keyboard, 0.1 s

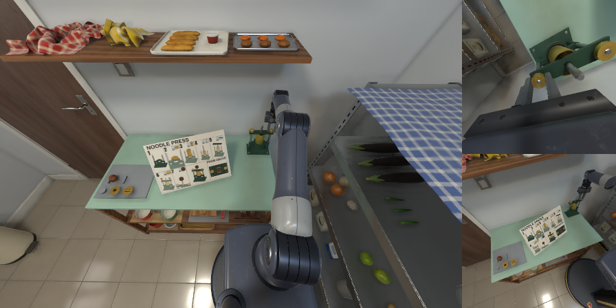R 251 660 709, 0 100 0, -98 0 19, 27. Base. Head 0 52. Camera 849, 0 79 62, 100 0 0

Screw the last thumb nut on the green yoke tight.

> s1 e2 x27
